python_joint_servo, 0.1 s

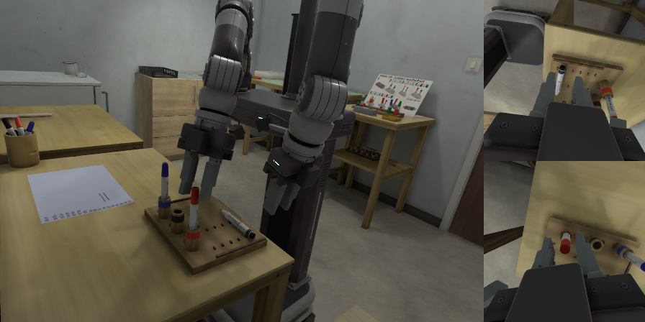R joints -48 52 21 51 -12 40 34, 485 231 889, 29 11 -95, 37 -93 0, 34. L joints 33 31 19 107 21 35 35, 362 334 876, -2 -26 -97, 100 -7 -1, 28. Torso joints 690. Base. Camera 786 668 1155, -65 -68 -35, -75 66 10
right.servo_j([-0.831, 0.910, 0.365, 0.883, -0.217, 0.707, 0.595])
right.gripper.move(0.034)
left.servo_j([0.581, 0.533, 0.328, 1.862, 0.358, 0.611, 0.606])
left.gripper.move(0.028)
torso.move(0.690)
base.move(0.000, 0.000, 0.000)

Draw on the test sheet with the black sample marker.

right.servo_j([-0.841, 0.837, 0.410, 0.952, -0.233, 0.668, 0.622])
left.servo_j([0.581, 0.532, 0.329, 1.864, 0.359, 0.610, 0.605])
